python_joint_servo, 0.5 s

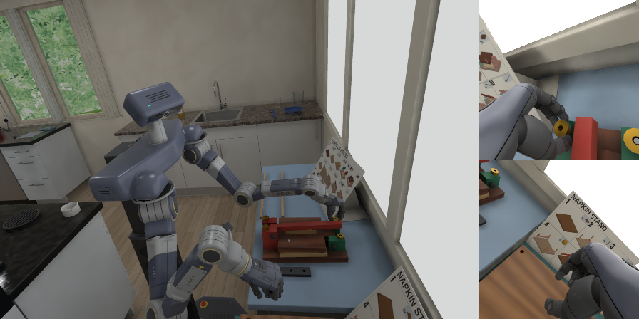R joints 73 45 -41 115 55 -105 -6, 414 -360 242, 0 0 -100, 99 17 0, 18, tips 15 24 125, 16 69 125, 7 44 74, -10 40 66, -22 39 59. L joints -15 50 -2 53 -27 -78 54, 676 118 101, 3 -3 -100, -81 -59 -1, 18, tips 15 -29 124, 24 -61 126, 6 -63 125, -10 -43 56, -22 -42 51. Torso joints 658. Base. Camera 486 -847 887, -18 88 -43, 98 13 -13
right.servo_j([1.275, 0.790, -0.715, 2.012, 0.954, -1.833, -0.110])
right.gripper.move(0.018)
right.move_thumb(0.015, 0.024, 0.125)
right.move_index(0.016, 0.069, 0.125)
right.move_middle(0.007, 0.044, 0.074)
right.move_ring(-0.010, 0.040, 0.066)
right.move_little(-0.022, 0.039, 0.059)
left.servo_j([-0.261, 0.875, -0.039, 0.923, -0.463, -1.361, 0.937])
left.gripper.move(0.018)
left.move_thumb(0.015, -0.029, 0.124)
left.move_index(0.024, -0.061, 0.126)
left.move_middle(0.006, -0.063, 0.125)
left.move_ring(-0.010, -0.043, 0.056)
left.move_little(-0.022, -0.042, 0.051)
torso.move(0.658)
base.move(0.000, 0.000, 0.000)

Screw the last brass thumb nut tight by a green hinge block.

right.servo_j([1.274, 0.790, -0.715, 2.010, 0.953, -1.831, -0.111])
right.move_thumb(0.015, 0.023, 0.125)
right.move_little(-0.021, 0.039, 0.059)
left.servo_j([-0.027, 0.848, -0.029, 0.961, 0.306, -1.210, -0.388])
left.gripper.move(0.004)
left.move_thumb(0.017, -0.040, 0.121)
left.move_index(0.023, -0.054, 0.124)
left.move_middle(0.006, -0.059, 0.123)
left.move_ring(-0.010, -0.043, 0.055)
base.move(0.000, 0.000, -0.001)
